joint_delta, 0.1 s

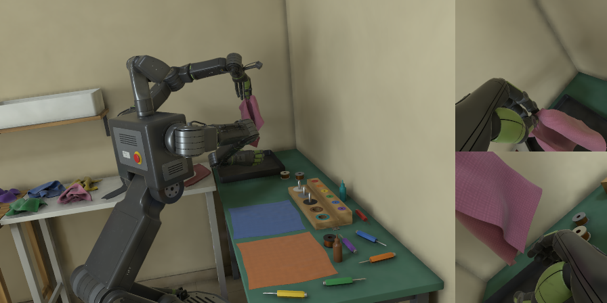R joints 82 -5 -124 79 -165 100 29, 597 26 107, 94 28 -20, 29 -96 2, 56, tips 15 12 124, 21 82 125, 4 82 126, -12 83 122, -27 85 110. L joints 122 1 -98 66 -105 100 -90, 577 12 383, 15 9 -98, -83 -53 -17, 0, tips 17 -50 121, 24 -59 127, 3 -53 125, -13 -49 122, -27 -50 109. Torso joints 350. Base. Camera -694 -1220 663, 64 71 -29, 71 -69 -12

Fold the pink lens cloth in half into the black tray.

R501500501502501500499497t500502500i500498500m500497500r500497500l500499500 Lt503473483i496525488m502511494r500500500l500499500 B500500500
